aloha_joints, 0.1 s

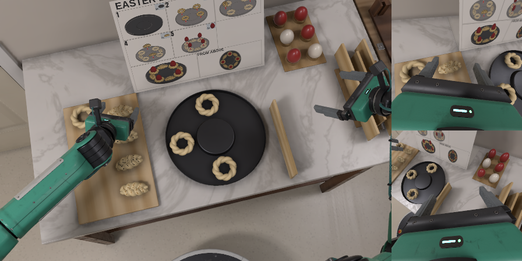R joints -12 35 44 114 -107 86 -37, 456 -546 209, 66 32 -68, 44 -90 0, 110. L joints 63 22 -90 86 -153 39 52, 702 -34 89, 62 -44 -64, -58 -81 0, 88. Torso joints 719. Base. Camera 227 -62 1149, 29 -13 -95, -43 -90 -1
[1.096, 0.385, -1.564, 1.495, -2.668, 0.684, 0.907, 0.80, -0.209, 0.617, 0.761, 1.985, -1.869, 1.501, -0.643, 1.00, 0.719, 0.000, 0.000, 0.000]

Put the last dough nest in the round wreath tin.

[1.107, 0.474, -1.568, 1.502, -2.625, 0.631, 0.874, 0.80, -0.208, 0.618, 0.761, 1.985, -1.869, 1.502, -0.642, 1.00, 0.718, 0.000, 0.000, 0.000]
